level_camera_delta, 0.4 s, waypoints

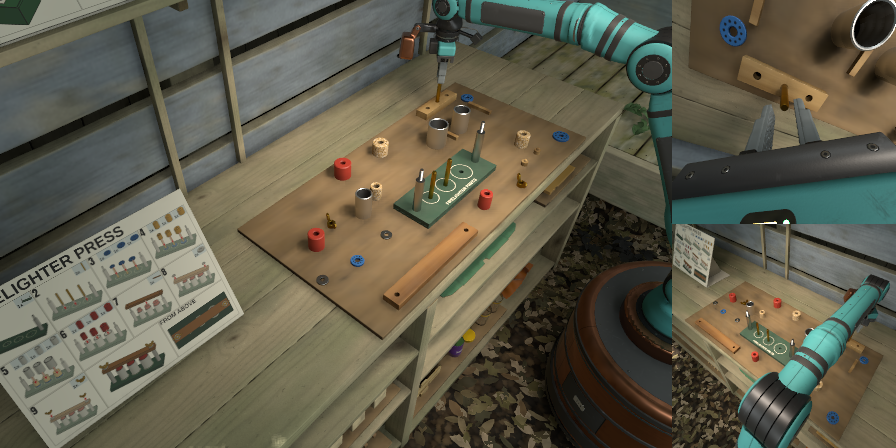R 312 839 1475, 0 100 0, -10 0 -100, 26. Camera 960, 0 70 71, 100 0 0

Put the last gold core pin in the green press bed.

R500523499
